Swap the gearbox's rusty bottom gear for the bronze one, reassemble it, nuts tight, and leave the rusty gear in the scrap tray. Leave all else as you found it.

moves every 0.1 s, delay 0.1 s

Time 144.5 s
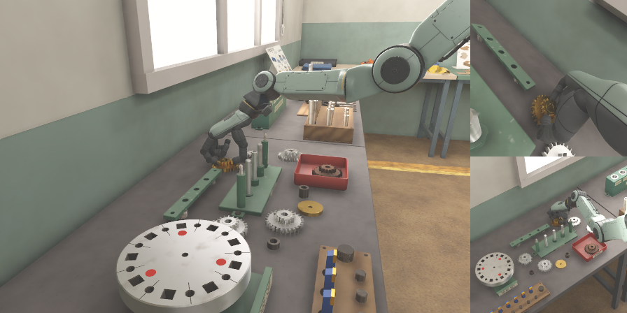C522 R488597478498600491400498497023t522527628i523584630m508553588r486549578e588523440

R500500500t502521494i503480492m500500496r500500497
Rm500500496r500500497
Rm500500496r500500497
R500500500t502520493m500500496r500501497
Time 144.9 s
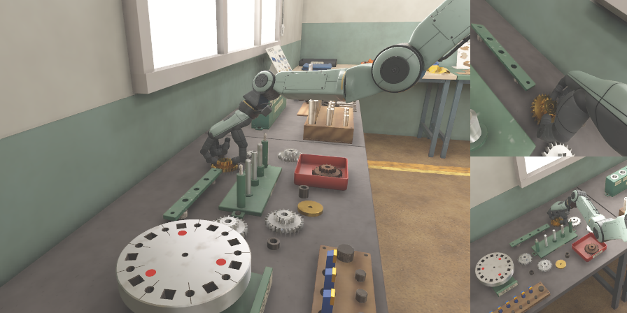C522 R488597478499600491400498498021t522528629i523584630m508552583r487548574e587523440

R501496500500500502500m500500496r500501497
R502489500500500503500
R501477500m500501497r500501497
R499465500
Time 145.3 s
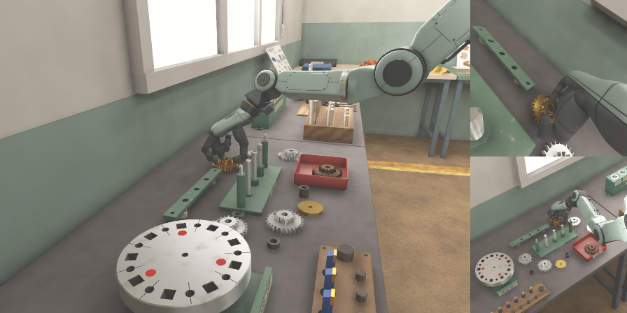C522 R488594478497600491400496498021t523528629i523583630m508552579r486549571e589525439

R500457498
R502456494m500501498r500501498
R505460484500499500500
R508468474
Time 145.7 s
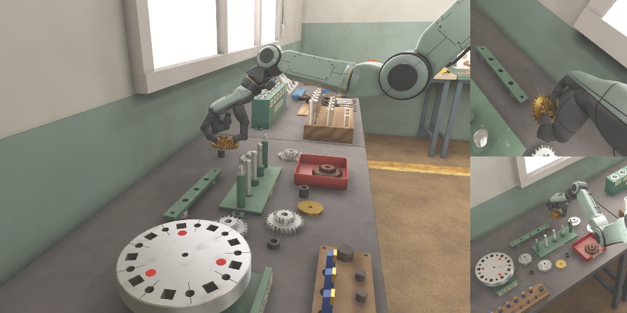C522 R489577476496600492400496497022t523528630i523583630m508554576r486551568e591527437

R511477465
R512485459499498500500
R514489455
R514489454
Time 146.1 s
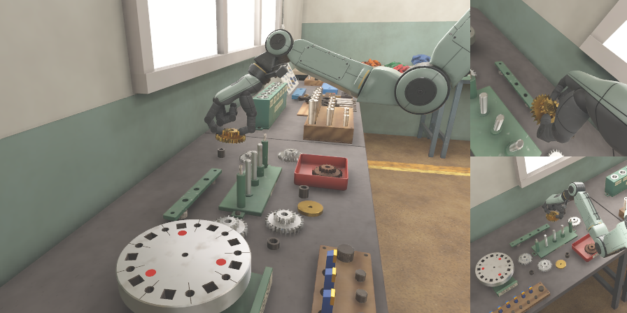C522 R493568460496600491400495495022t523528630i523583630m508554575r486551567e597533429

R515489454500499499500
R515490453500498499500
R514493455
R513497460499498500500
